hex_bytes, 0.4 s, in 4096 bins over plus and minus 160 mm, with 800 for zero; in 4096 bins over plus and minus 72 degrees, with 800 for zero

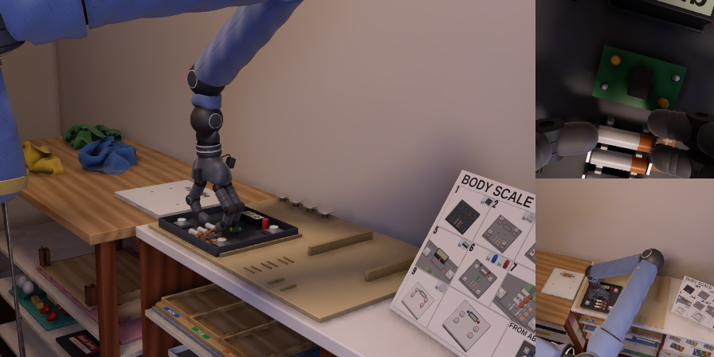R -120 553 1624, 7 100 2, 75 -4 -66, 38, tips 0 -32 159, 15 26 159, -15 32 161. Base. Camera 588, 0 26 97, 100 -2 0

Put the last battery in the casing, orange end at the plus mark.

800800800800800800AF38007DC7FF80085B80E80081F805800800800
